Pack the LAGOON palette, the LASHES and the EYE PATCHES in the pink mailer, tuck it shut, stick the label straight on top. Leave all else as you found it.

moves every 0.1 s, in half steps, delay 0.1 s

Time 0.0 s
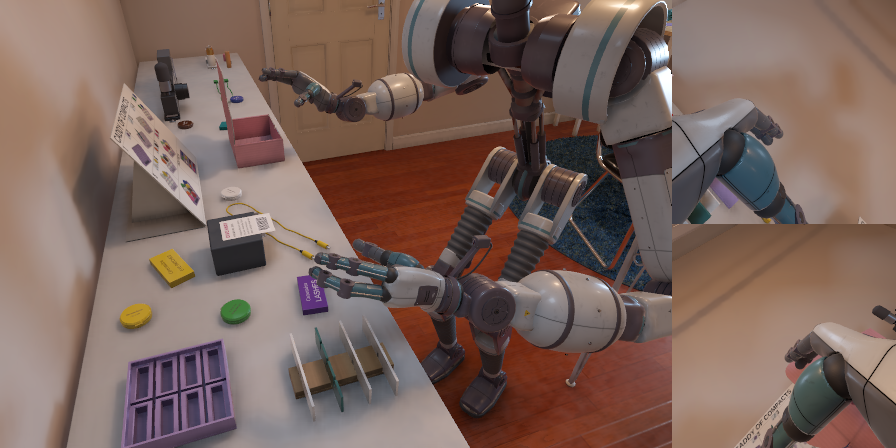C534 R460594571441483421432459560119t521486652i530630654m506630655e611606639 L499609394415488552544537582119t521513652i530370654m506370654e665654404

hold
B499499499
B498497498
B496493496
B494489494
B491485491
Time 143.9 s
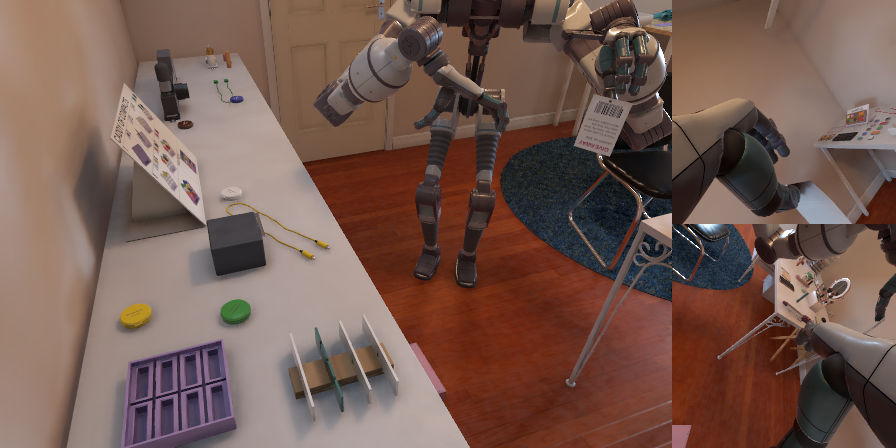C534 R578611520497597474599500490119t521455630i530660630m506660631e497619606 L641571473485577438518564575043t521474653i530410654m506410654e727627564

hold
hold
hold
hold
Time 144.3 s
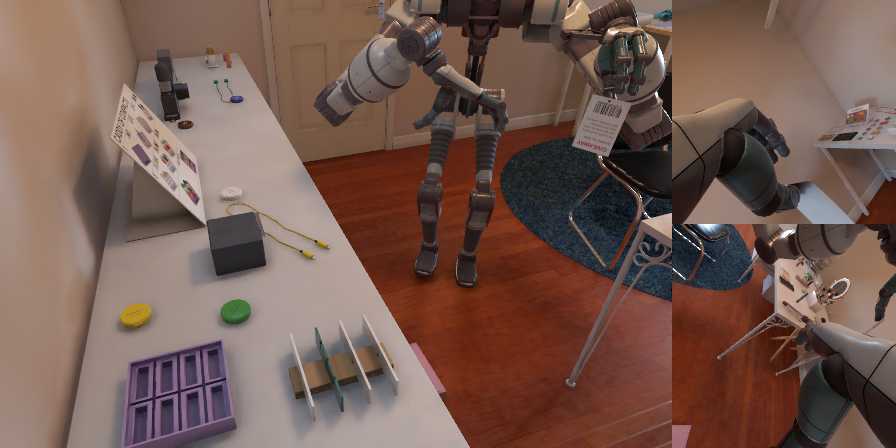C534 R578611520497597474599500490119t521455630i530660630m506660631e497619606 L640570473485577438518564575043t521474653i530410654m506410654e726627564

hold
R500502500 L500502500
R500508500 L500508500e496510500
R500516500e497512501 L500516500e491522500
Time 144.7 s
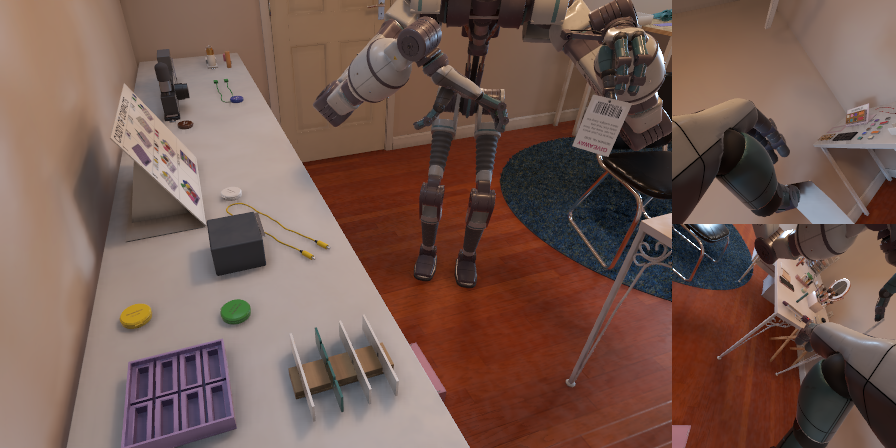C534 R578611520497597474599500490119t521455630i530660630m506660631e497619606 L640571474485577438518564575043t521474653i530410654m506410654e726628564

R500522500e496520500 L498524499e487532499
R500526500e497524498 L501528498e489536499
R500534500e498534496 L500534500e490542497
R500540500e498540496 L500538500e489546496
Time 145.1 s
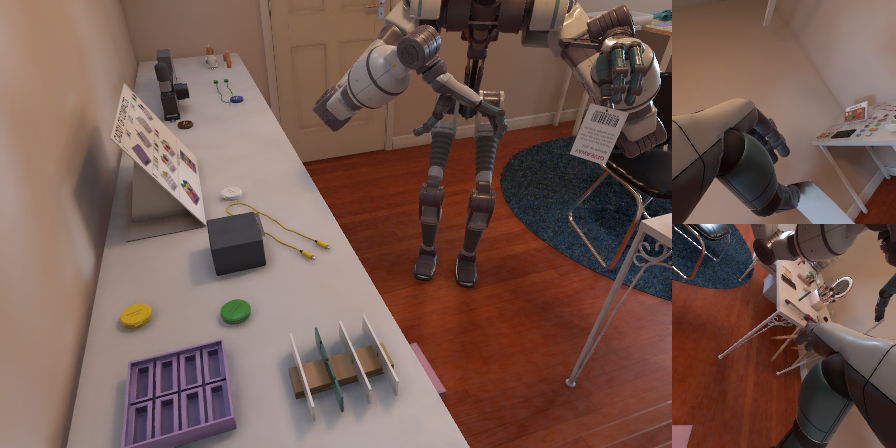C534 R578617520497597474599500490119t521455630i530660630m506660631e496625606 L640577473485577438518564575043t521474653i530410654m506410654e724636564

R500544500e497544498 L498544499e488552498
R500550500e496546500 L498550499e490554501
R500556500e497548501 L500556500e493558505
R500552500e498548499 L502552501e494554503
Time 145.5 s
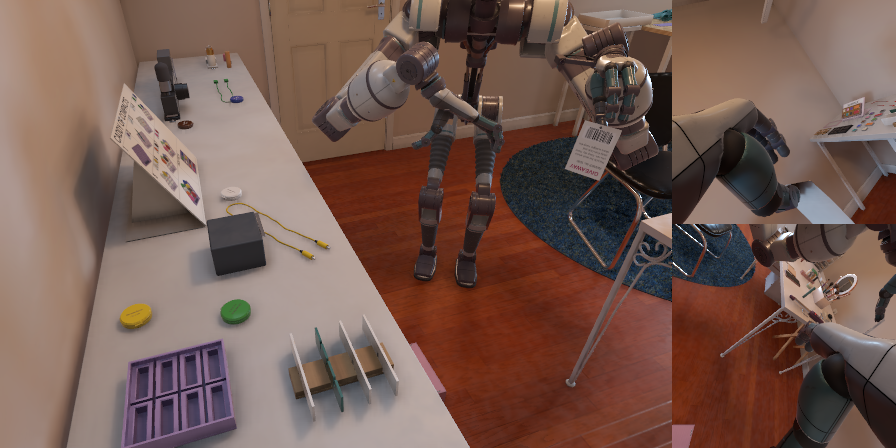C534 R578626520497597474599500490119t521455630i530660630m506660631e495632606 L640586473485577438518564575043t521474653i530410654m506410654e723644564

R500548500e498546496 L501548498e493550501
R500546500e498544496 L501546498e492548498
R500546500e498544496 L500546500e492550498
R500544500e498544496 L499544502e493548496
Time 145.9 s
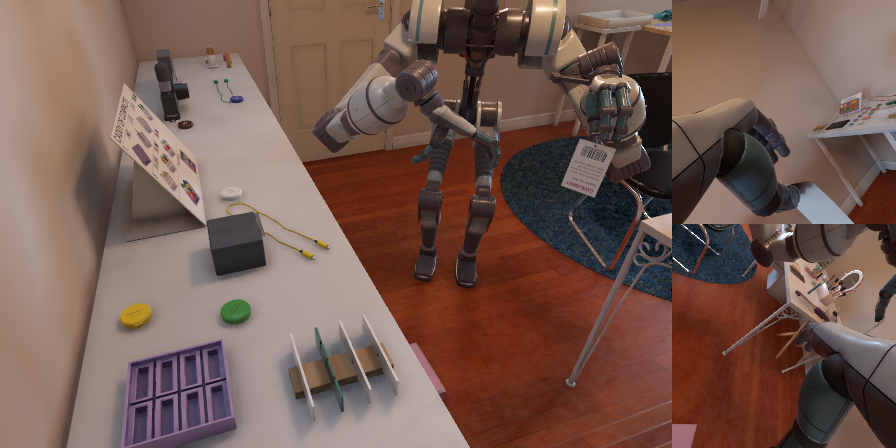C534 R578638520497597474599500490119t521455630i530660630m506660631e494645606 L640598473485577438518564575043t521474653i530410654m506410654e721658565

R500544500503500499500e498544496 L500544500e493546496
R498546499e498544496 L500546500t499500499e495548497
R499544497500500500500e498546496 L499544497e494546494
R500546500e498546496 L498546499503500499500e494548494
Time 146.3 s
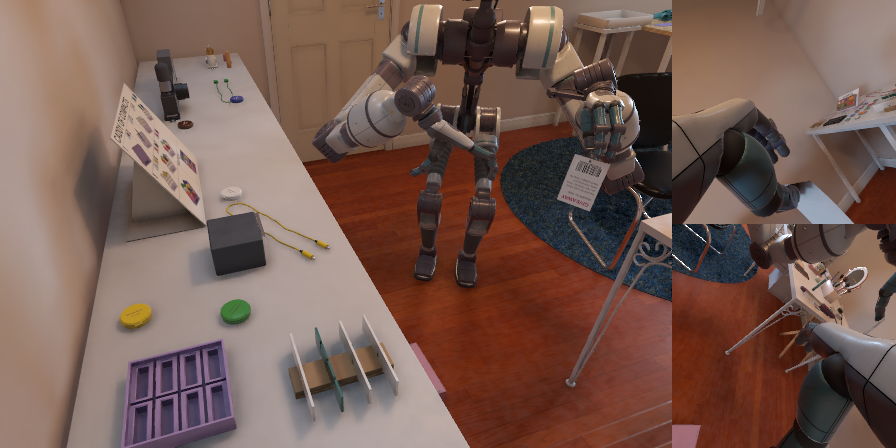C534 R578646520498597475599500490119t521455630i530660630m506660631e494652605 L640606473485577438518564575043t521474653i530410654m506410654e720666565

R500544500e496544495 L500544500e494546494
R500542500e496544495 L500542500500500500500e496546495
R500540500e497544494 L501540498t501500500e497546494
R500546500e497548494 L500546500t501500501e496550495
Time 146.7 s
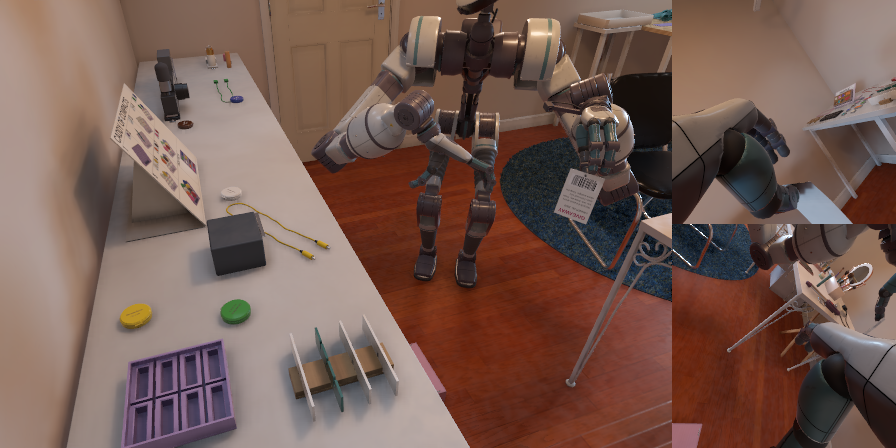C534 R578656520498597475599500490119t521455630i530660630m506660631e493663604 L640616473485577438518564575043t521474652i530410654m506410654e719678563

R500546500e495548493 L500546500e495550493
R501548498e495550493 L498548499e495552493
R501544498e496548491 L501544498e494550490
R500544500e496548491 L501544498e494550490
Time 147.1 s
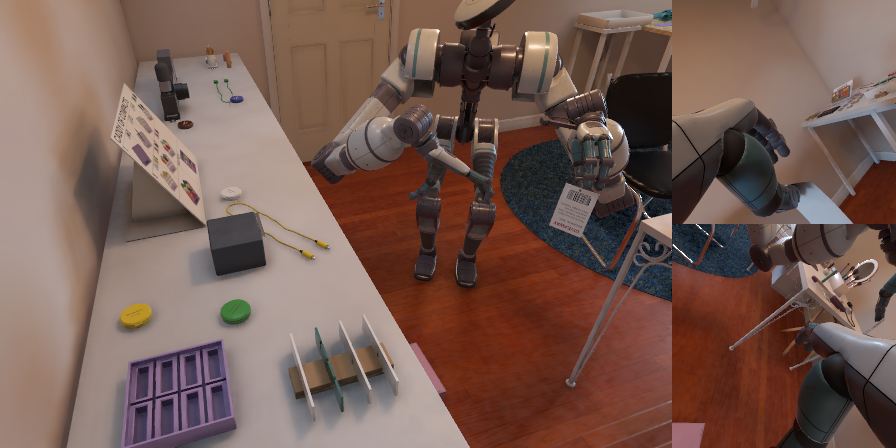C534 R578666520498597475599500490119t521455630i530660630m506660631e492674603 L640626473485577438518564575043t521474653i530410654m506410654e718689562

R500544500e496548491 L500544500e494550490
R500544500e494548490 L499544502e495550488
R500544500e494550490 L500546500e495550488
R500542500e495550488 L499544497e494548485
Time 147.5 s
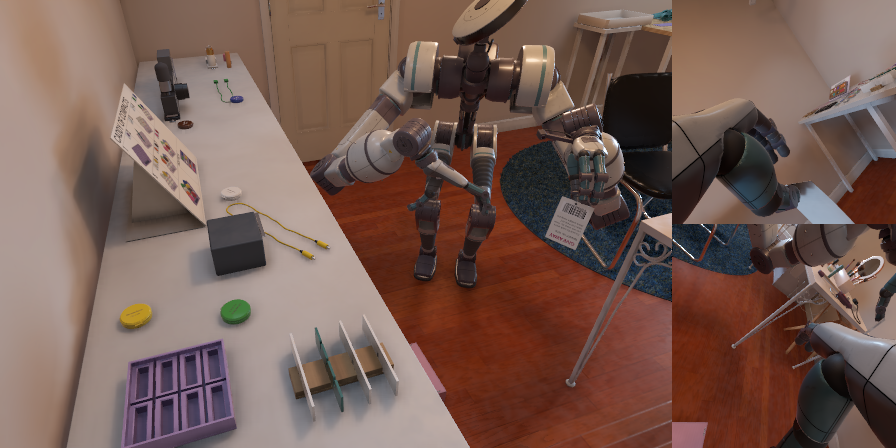C534 R578675520497597475599500490119t521455630i530660630m506660631e491684601 L640636473485577438518564575043t521474653i530410654m506410654e717700560

R501544498e495550488 L498544499e494550485
R501544498e495550488 L500542500e494550485
R500544500e494550490 L500544500e493550487
R500542500e494548490 L500542500e493550487
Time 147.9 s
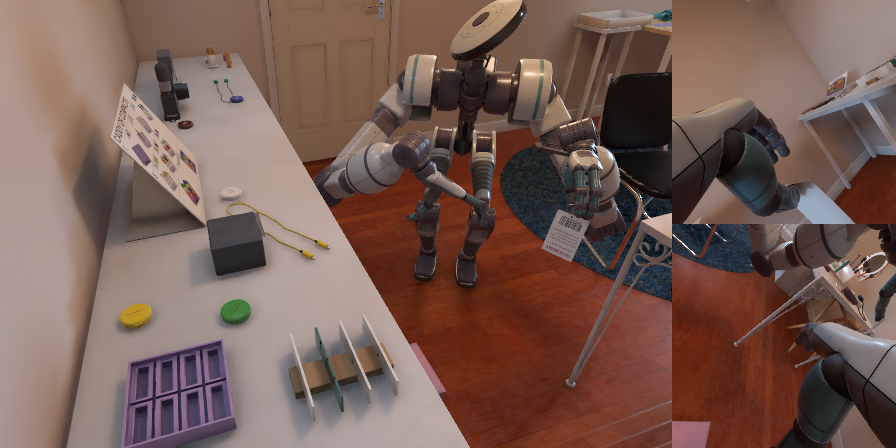C534 R578684520498597475599500490119t521455630i530660630m506660631e490695599 L640645473485577438518564575043t521474653i530410654m506410654e716711557

R500542500e493546489 L500542500e494548485
R500542500e493546489 L500542500e494548485
R500544500e494546490 L500542500e495548488
R500540500e494544490 L499538502e495546488
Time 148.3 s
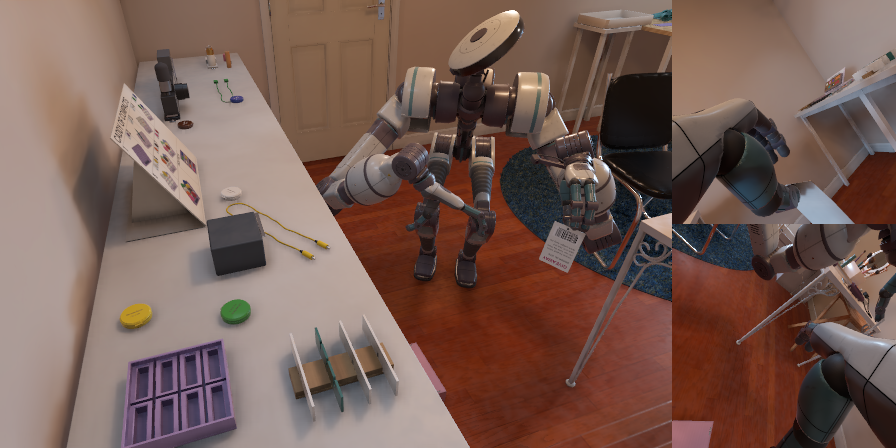C534 R578693520498597475599500490119t521455630i530660630m506660631e488705596 L640653473485577438518564575043t521474653i530410654m506410654e715721554

R500540500e493542492 L499540502e497544489
R500540500e493542492 L500540500e496544491
R500538500e493540492 L500538500e496544491
R500538500e492538493 L502536501e495542493
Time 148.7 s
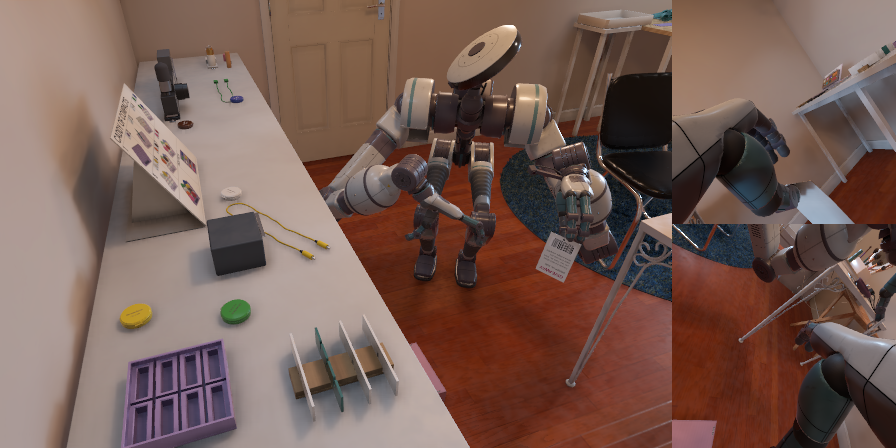C534 R578702520498597475599500490119t521455630i530660630m506660631e487713595 L640662473485577438518564575043t521474653i530410654m506410654e715730552

R499536502e493536496 L502536501e496542495
R500534500e493532496 L500534500e498538496
R500526500e493526496 L499528502e498532496
R500522500499500502500e494518499 L501520503e498524499
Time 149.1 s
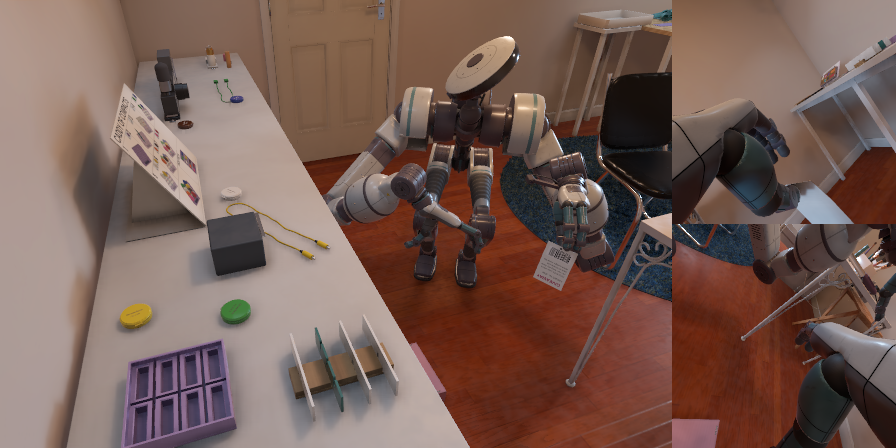C534 R578708520498597475599500490119t521455630i530660630m506660631e486720594 L640668473485577438518564575043t521474653i530410654m506410654e714738551

R502514501e495510502 L502514501498500499500e496518502
R502508501 L500508500
L500504500500500500500
hold
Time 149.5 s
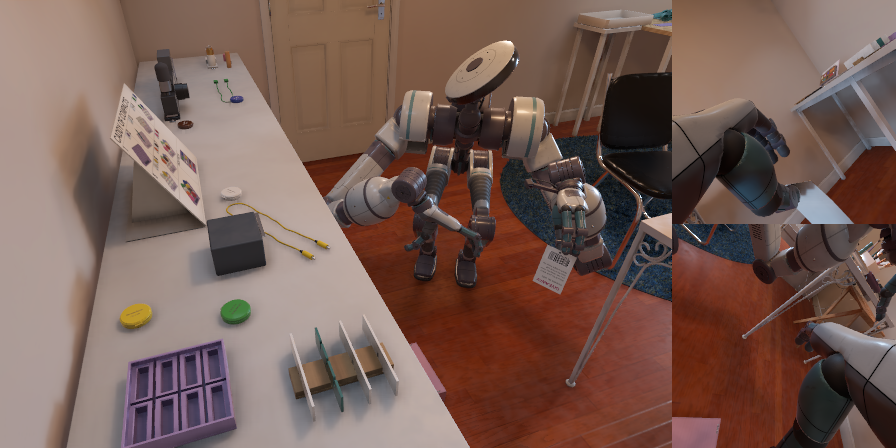C534 R578710520497597474599501490119t521455630i530660630m506660631e485721594 L640670473485577437518564575043t521474653i530410654m506410654e713740552

hold
R497508501
R490546506498494499500
R481588512498490499500
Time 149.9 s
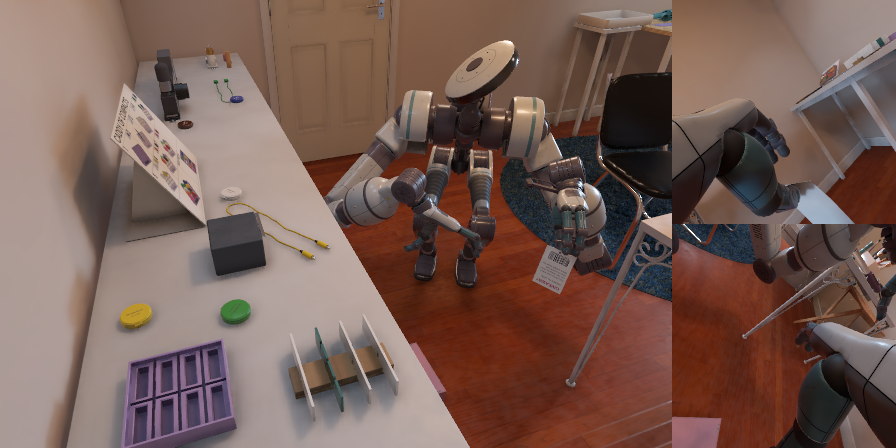C534 R577714520497596474600500491119t521455630i530660630m506660631e484722596 L640670473485577438518564575043t521474653i530410654m506410654e713740552

R475612516498486499500
R475612516498486499500
R478612515500486500500
R478612515499488502500
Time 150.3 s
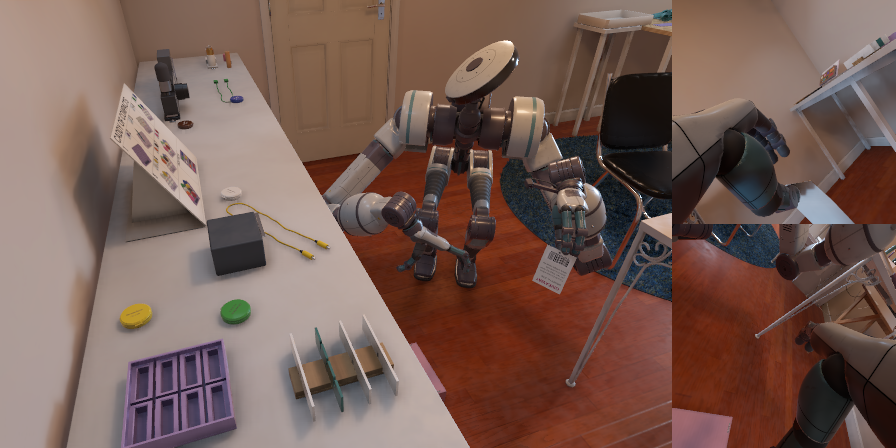C534 R573737523501596473600499501119t521455630i530660630m506660631e482730613 L640670474485577438518564575043t521474653i530410654m506410654e713740552

R476610514497488501500
R475610516498488499500
R475610516498486499500
R476610514497486501500
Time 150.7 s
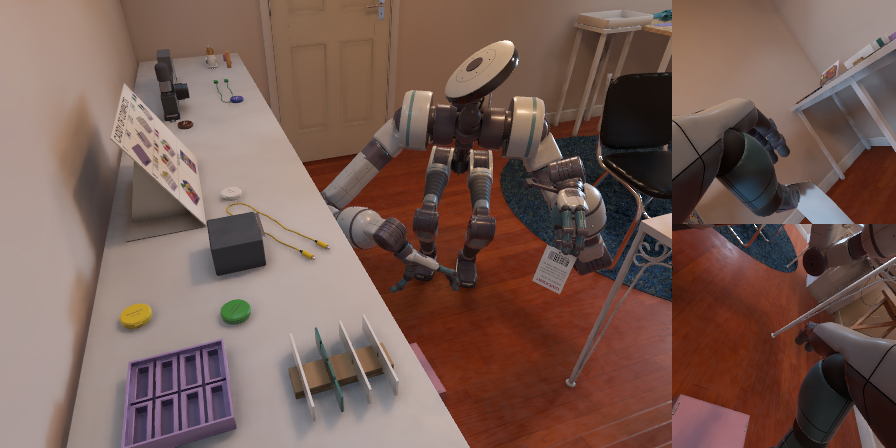C534 R568760526504596472599499510119t521455630i530660630m506660631e481734625 L640670474485577438518564575043t521474653i530410654m506410654e713740552

R476610514497488501500
R476610514499488502500
R475610516499488502500
R477608517498488499500
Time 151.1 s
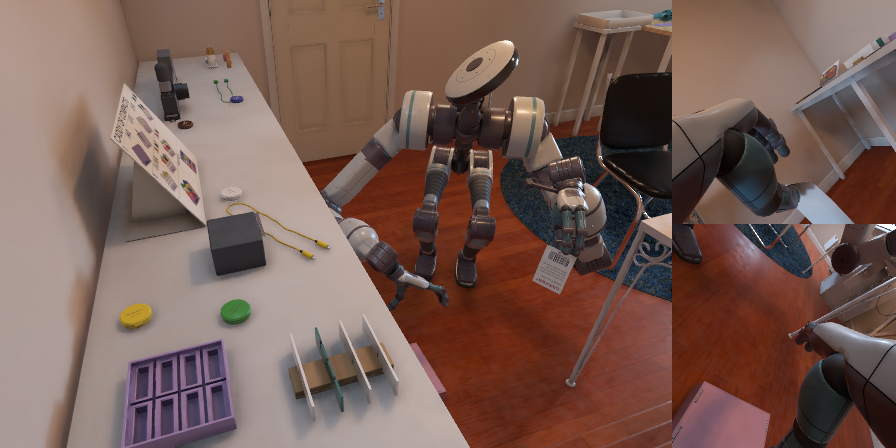C534 R564781529506596472598500519119t521455630i530660630m506660631e482736632 L640670474485577438518564575043t521474653i530410654m506410654e713740552

R477608517498488499500 Lt500499499
R476610514497486501500
R476610514497486501500
R478602515499488502500
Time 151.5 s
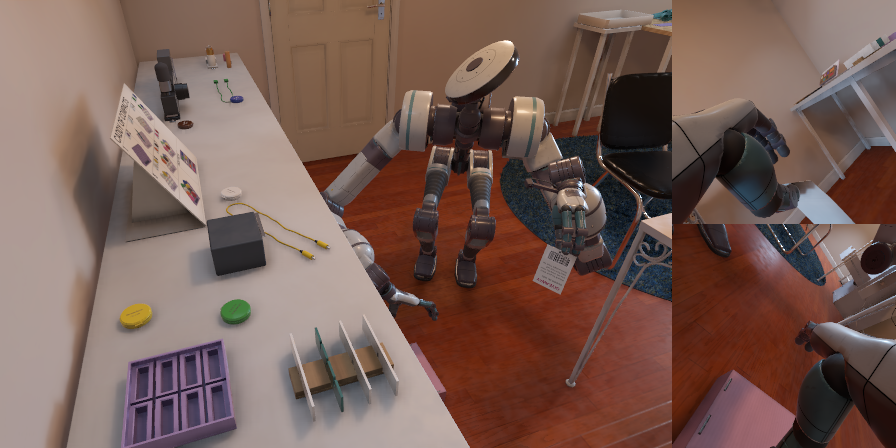C534 R558807532510595471596499530119t521455630i530660630m506660631e485741638 L640670473485577438518564575042t522473652i530410654m506410654e713740552

R485564510 Lt500501500
R495522504499498502500
R500500500 Lt500501501
R500498500500500500500
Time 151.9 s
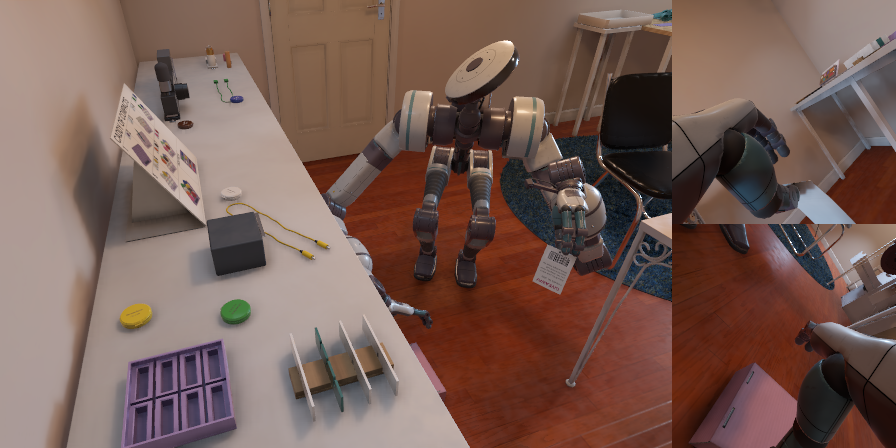C534 R557815534510595471595500533119t521455630i530660630m506660631e486742638 L640670474485577438518564575043t521474653i530410654m506410654e713740552

hold
hold
hold
R502532492498502503500
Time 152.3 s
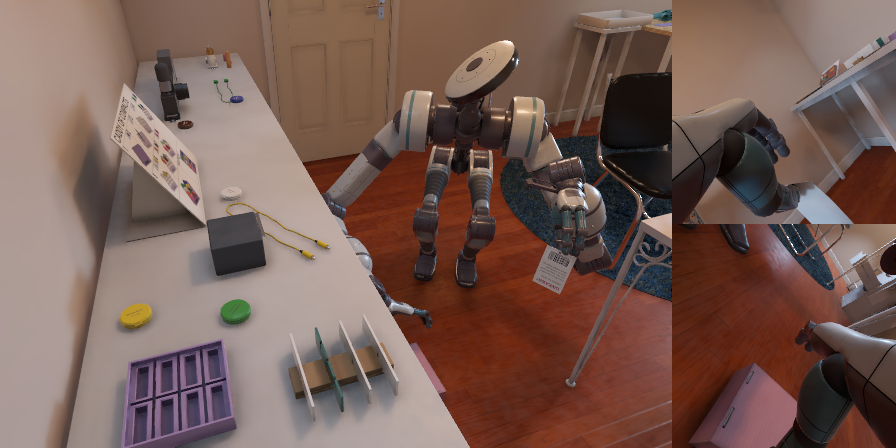C534 R557815534511595471595499532119t521455630i530660630m506660631e486742638 L640670473485577438518564575043t521474653i530410654m506410654e713740552

R504564484499502506500
R507582483498502508500
R504578481497502510500
R502574485498504508500
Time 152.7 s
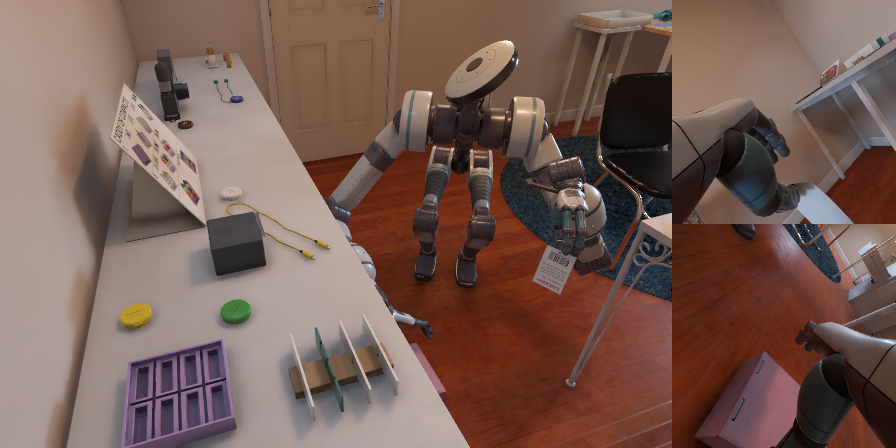C534 R557830530505595469595505531119t521455630i530660630m506660631e493747635 L640670473485577438518564575043t521474653i530410654m506410654e713740552

R503566486497502505500
R502552488498502503500
R501536489
R499528490
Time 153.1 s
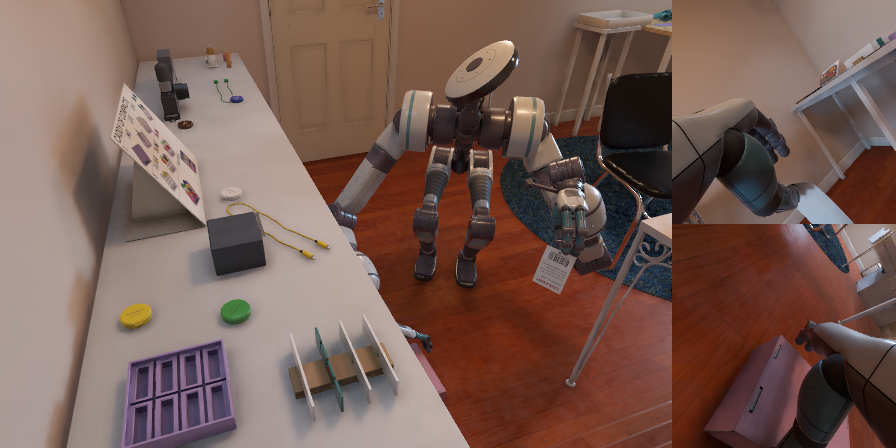C534 R558841527503595469595507530119t521455630i530660630m506660631e498751632 L640670473485577438518564575043t521474653i530410654m506410654e713740552

R500528491
R499518493
hold
hold
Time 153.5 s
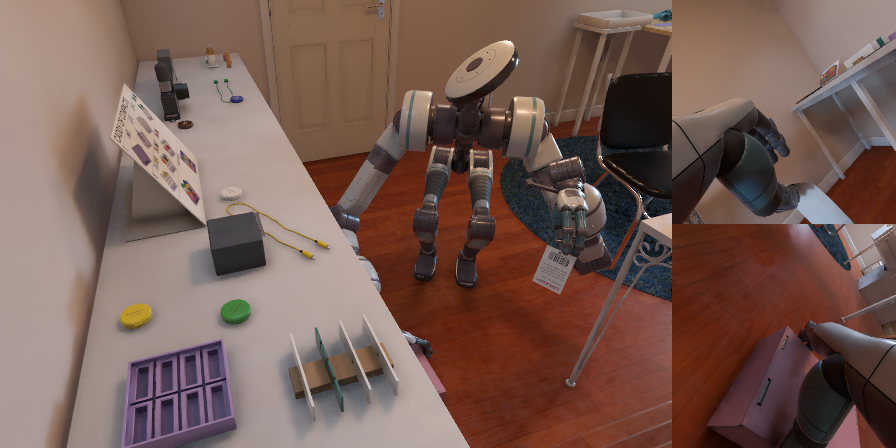C534 R558845526502595468595507530119t521455630i530660630m506660631e500752630 L640670473485577438518564575043t521474653i530410654m506410654e713740552

Rt500502501i500498502m500498502 Lt500499500
Rt500506504i500495505m500495505
hold
Rt500505505i500495505m500495505
Rt500499500i501500500m500495505
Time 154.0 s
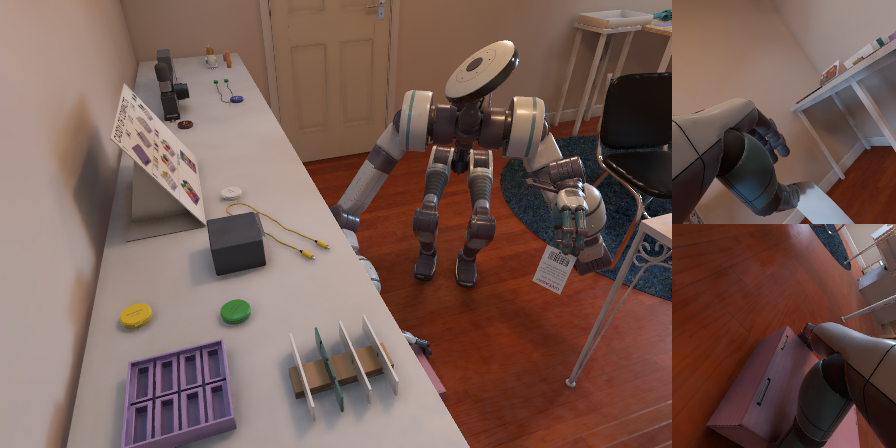C534 R558844526502595468595508530119t521460633i530656635m506656636e500752630 L640670473485577438518564575043t521473653i530410654m506410654e713740552

Rt500499499m500495505
Ri500500499m500495504
Rt500502501i500499501m500499500 Lt500501500
Rt500507505i500496503m500498500
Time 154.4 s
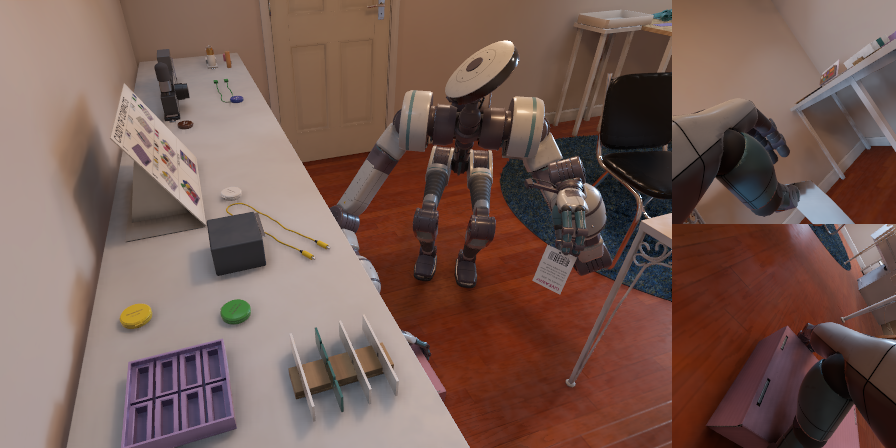C534 R558844526502595468595507530119t522460633i530655635m506651641e500752630 L640670473485577438518564575043t521474653i530410654m506410654e713740552

Rt500511507i500493504m500496500
Rt500513508i500490505m500493502
Rt500510506
Rt500509505
Rt500508505i500495503m500496502
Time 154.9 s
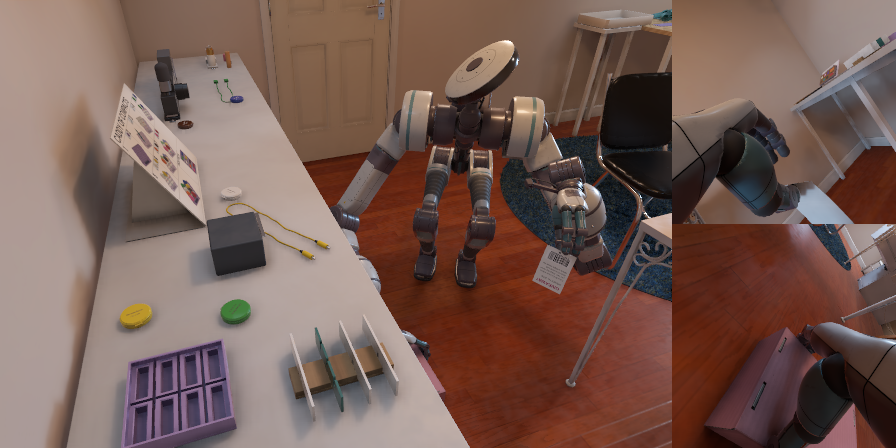C534 R558844526502595468595508530119t521469639i530649638m506648641e500752631 L640670474485577438518564575043t521474653i530410654m506410654e713740552

R499504502500500500500t500507504
Rt500502501i500497502m500497501
Rt500497497i500499501m500498501
R498502499t501499500i500495504m500494504
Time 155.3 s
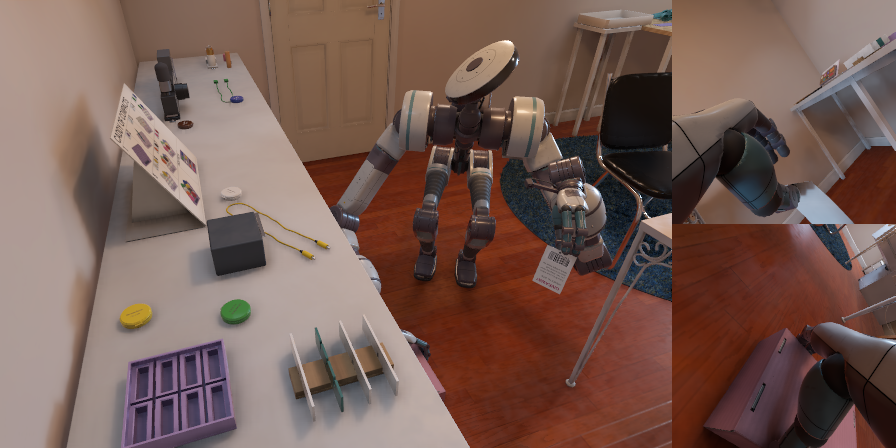C534 R558844526502595468595508530119t520474643i530647639m506646642e500752631 L640670474485577438518564575043t521474653i530410654m506410654e713740552

R499496497502500501500t501505503i500494504
R499492497505500503500t500506504i500493505m500494504
R500488496510500503500t500510504
R503482495511500504500t500511505i500495503
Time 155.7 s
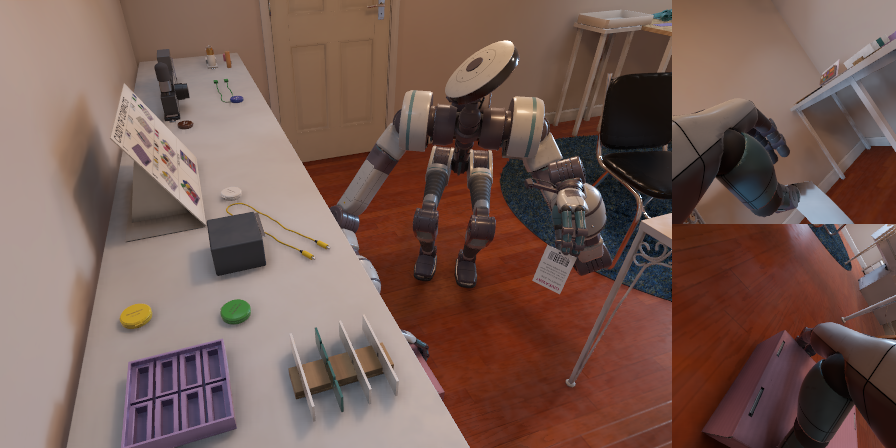C534 R558844526501596471595508530119t521472643i530644643m506643646e500751629 L640670473485577438518564575043t521474653i530410654m506410654e713740552

R503476495513500505500t500513505i499494503m500495502 Lt500500499
R502474497516500504500t500513505i499492504m500494502
R501472494516500504500t500514505i499491504m500493502
R501476494516500504500t500514505
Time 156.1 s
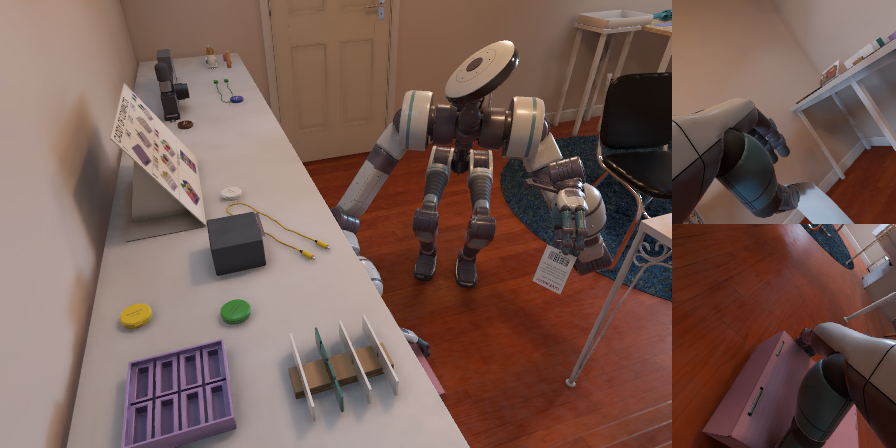C534 R558839525498598480595508531119t521474644i530645643m505643646e500750623 L640670473485577438518564575043t521474653i530410654m506410654e713740552

R502486497
R501494498 Lt500500501
hold
Lt500499501
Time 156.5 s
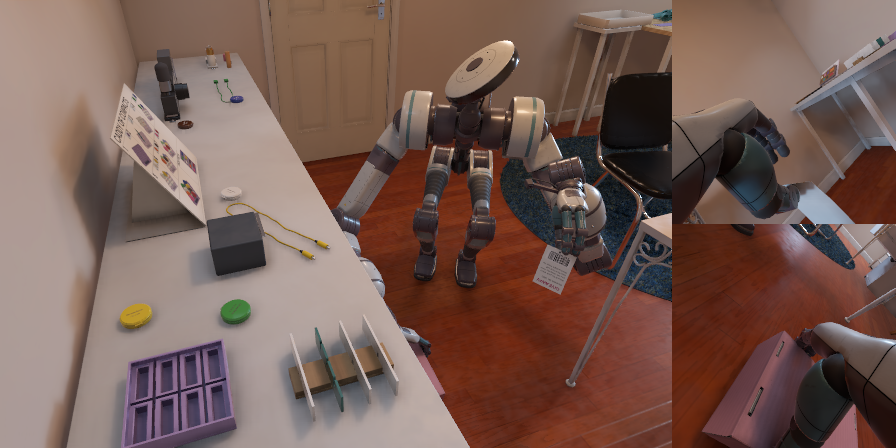C534 R558836525497599486595508531119t521474645i529644643m505643646e500749620 L640670473485577438518564575044t521474653i530410654m506410654e713740552

hold
hold
hold
R504490500505508503500
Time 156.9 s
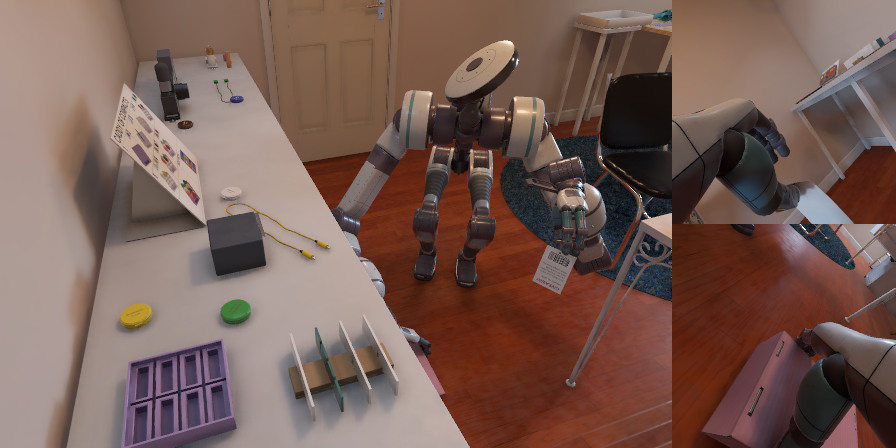C534 R558836525497599486595508531119t521474645i529644643m505643646e500749620 L640670473485577438518564575043t521473654i530410654m506410654e713740552

R511482501511516504500t500515505i500492504m501494502
R515476502514520503500
R515476502514522503500
R516474500517526503500 Lt500501499
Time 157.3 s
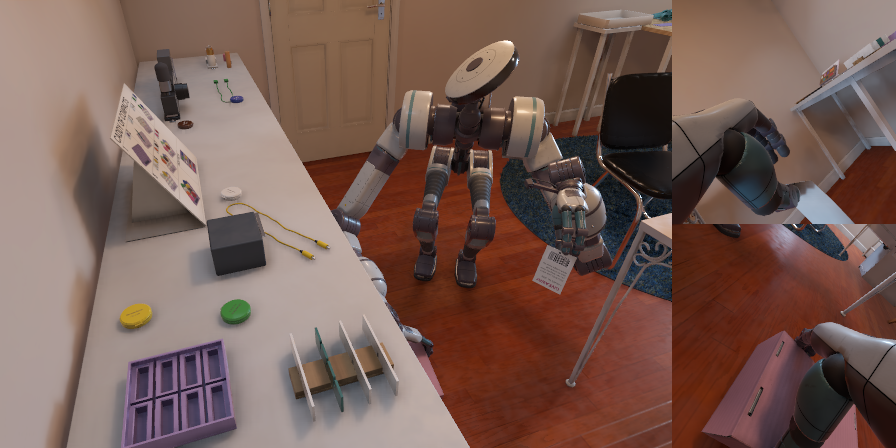C534 R560833526493600494597508521119t521475645i530645643m506643647e501749619 L640670473485577438518564575043t521473654i530410654m506410654e713740552

R517474498520528502500
R517472498520530502500
R517472498521530500500
R515472497523532499500
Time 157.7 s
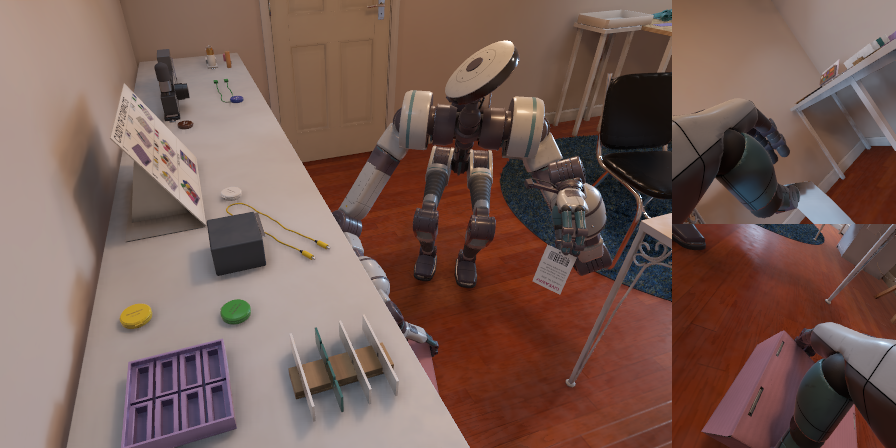C534 R564827526492599510600508502119t521475645i530645643m506643647e503750618 L640670473485577438518564575043t521474653i530410654m506410654e713740552

R516474495524534498500e505500487
R515474494524534495500
R513474493524536495500 Lt500500501
R511474493525536493500t500516505m500494501
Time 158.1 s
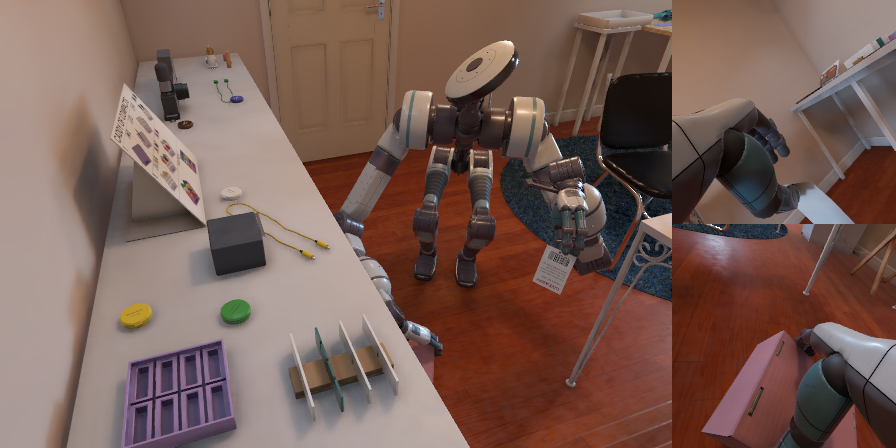C534 R567822526498596528598508479119t521475645i530645643m506643647e504750616 L640670473485577438518564575044t521474653i530410654m506410654e713740552

R511476493524538490500
R507480492523538488500
R504482493524538486500 Lt500499500
R501482494522536485500
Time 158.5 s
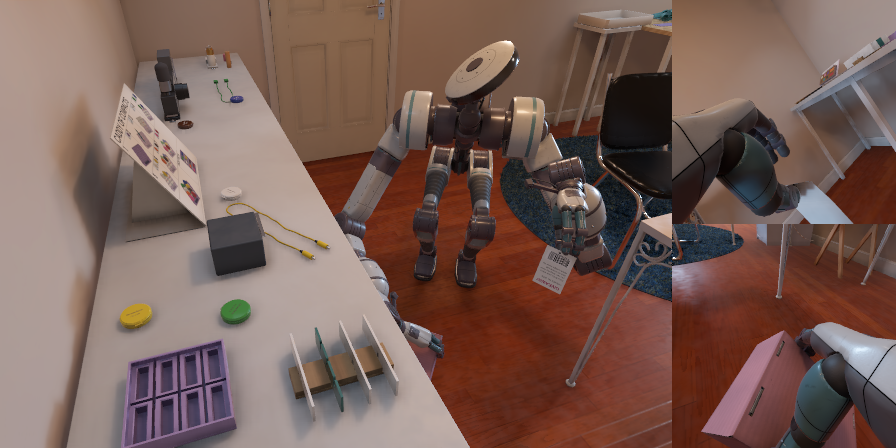C534 R570817525515589543589507455119t521475644i530645643m506643647e506752617 L640670473485577438518564575044t521474654i530410654m506410654e713740552

R500484496521536484500
R498488496520538481500
R496490495518538480500
R494492499518534480500
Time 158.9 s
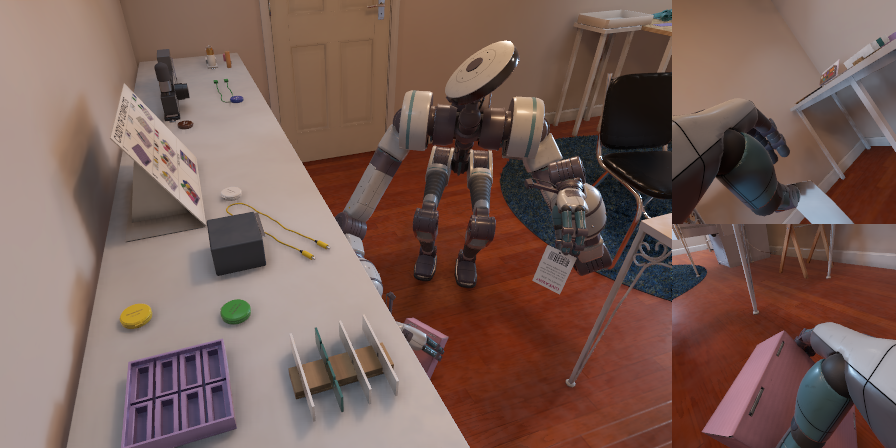C534 R570813524538578550574506433119t521475644i530645643m506643647e507754622 L640670473485577438518564575043t521474654i530410654m506410654e713740552

R493494501516534479500
R492496502515532478500t502516506m500495501
R491500504512532479500
R491500504510530478500 Lt500500499
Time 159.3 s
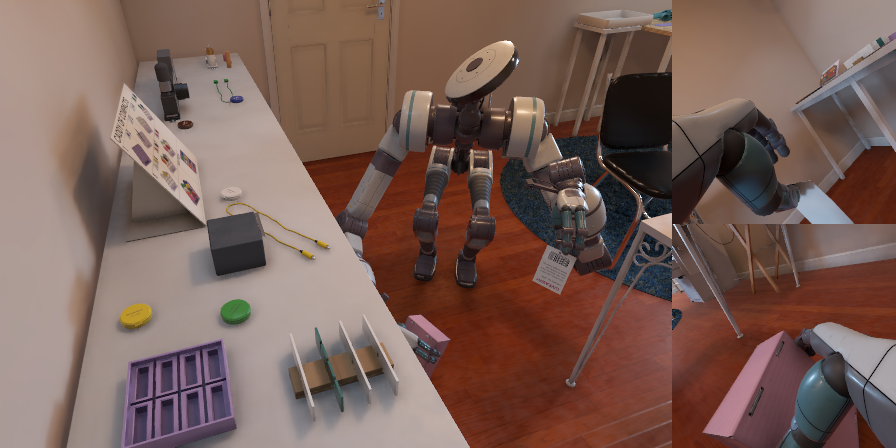C534 R570811524561564546557505418119t521475644i530645643m506643646e510758630 L640670473485577438518564575043t521474654i530410654m506410654e713740552

R492504507510528478500
R492506507508526477500
R491508508507524479500t501518506
R491508508506520481500
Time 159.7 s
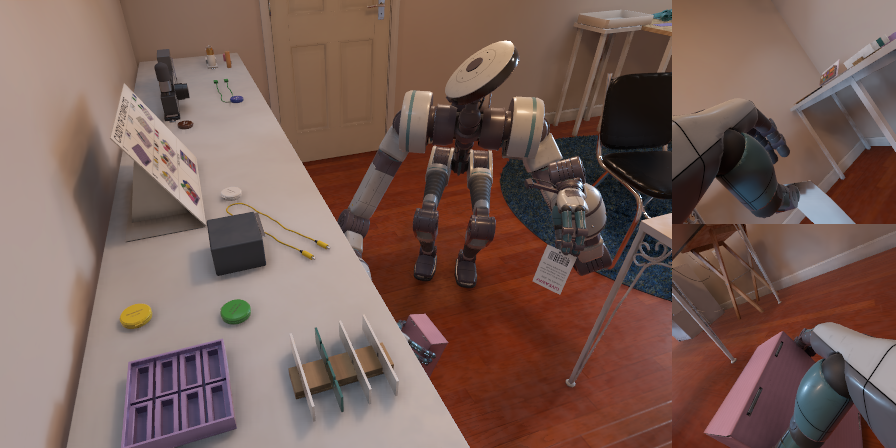C534 R569812525578550536540504408119t522475645i530645643m505644646e513761639 L640670473485577438518564575043t521474653i530410654m506410654e713740552

R492512509505518482500
R495514509504510481500
R497516510504504481500t498516505
R498518508504500484500 L498502499t500501501
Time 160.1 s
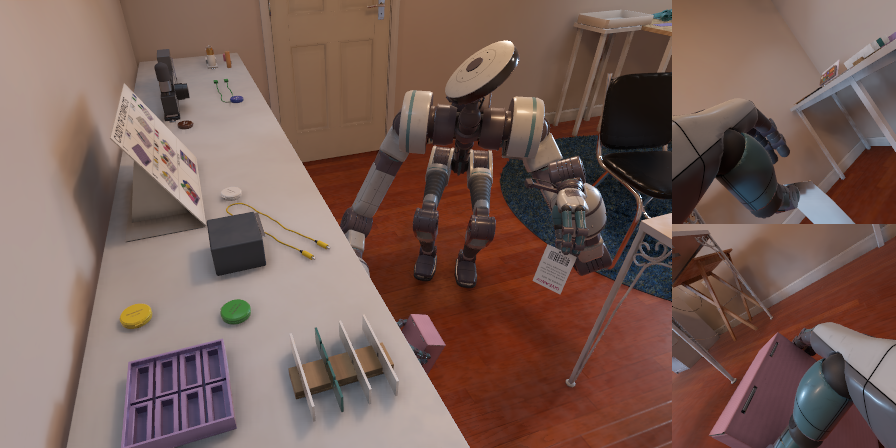C534 R567812525587539530531502405119t525476645i532645643m506645646e517763641 L640670474485577438518564575043t521474653i530410654m506410654e713740552

R498520508505500487500t494515505
R500520509i496491504m501492503 Lt500500501
R502520508t496511504i497489505m499490504
R502518508
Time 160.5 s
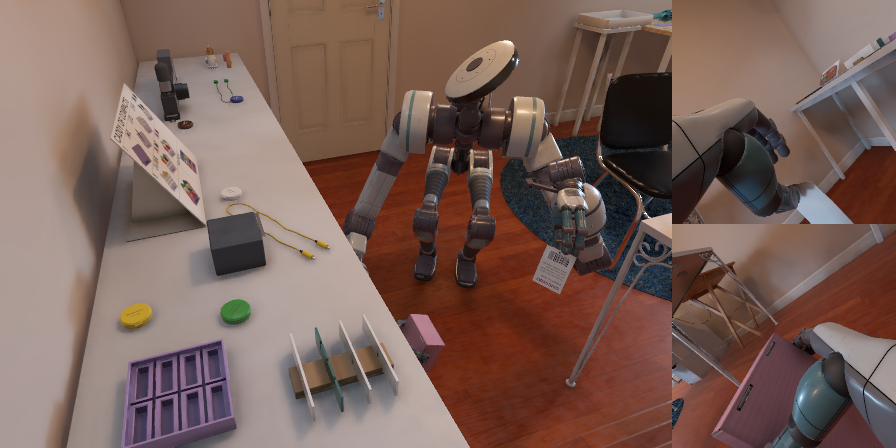C534 R567813526590531530531502405119t526478646i533647643m507646645e519763640 L640670474485577438518564575044t521475654i530410654m506410654e713740552

hold
R501516507503498499500
hold
Lt500500499
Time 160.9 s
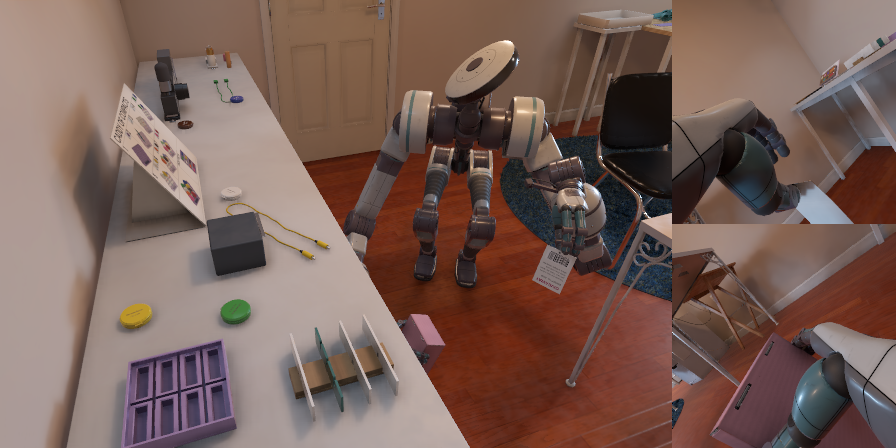C534 R567813525590531530531501405119t528477646i533646643m507645646e519763639 L640670474485577438518564575043t521474654i530410654m506410654e713740552

hold
R495514504
R487512502504500498500
R476510498505500496500
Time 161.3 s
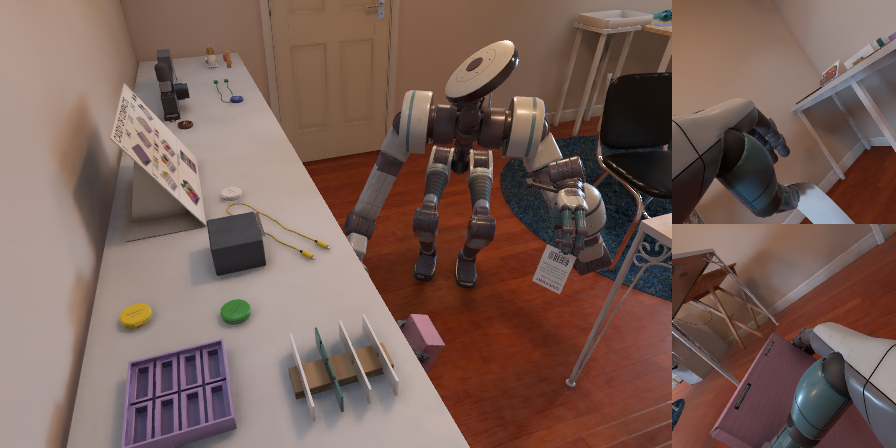C534 R566813525590531530531501405119t528477646i533646643m507644647e519763639 L640670474485577438518564575043t521474653i530410654m506410654e713740552

R470510497506498494500
R464512495505498491500
R464514494505498491500
R464516494504498493500t497512504
